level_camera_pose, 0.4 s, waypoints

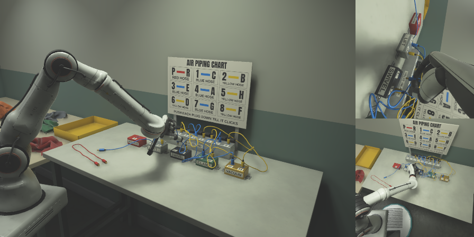R 13 500 1254, 75 48 46, -52 -1 85, 0, tips 24 51 155, 26 79 157, 9 64 88, -14 62 79, -31 60 72. Base. Camera 596, 0 30 95, 100 -1 0
R503625564575548546448499585000t500500500i500500500m500500500r500500500l500500500 B500500500

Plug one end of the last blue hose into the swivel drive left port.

R503630563573549548448493585001t501508497i501491496m500499500r499500500l501500500
